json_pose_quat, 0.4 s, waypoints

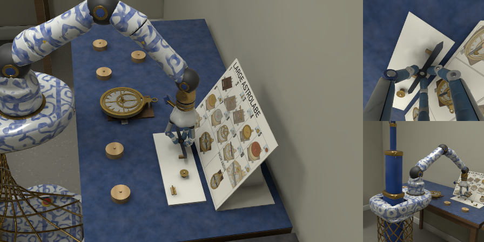R 575 -144 54, 0 0 -100, 100 0 0, 20, tips 0 -20 147, 14 9 146, -15 10 146. Base. Camera 265 -1357 1266, 18 72 -67, 98 -19 6
{"arm": {"position": [0.575, -0.144, 0.054], "rotation": [0.000, -0.708, -0.706, 0.002], "gripper": 0.020, "thumb": [0.000, -0.020, 0.147], "index": [0.014, 0.009, 0.146], "middle": [-0.015, 0.010, 0.146]}, "base": [0.000, 0.000, 0.000]}

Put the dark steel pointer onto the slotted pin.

{"arm": {"position": [0.575, -0.144, 0.063], "rotation": [0.001, -0.708, -0.706, 0.003], "gripper": 0.005, "thumb": [0.000, -0.015, 0.145], "index": [0.014, 0.006, 0.145], "middle": [-0.014, 0.007, 0.146]}}
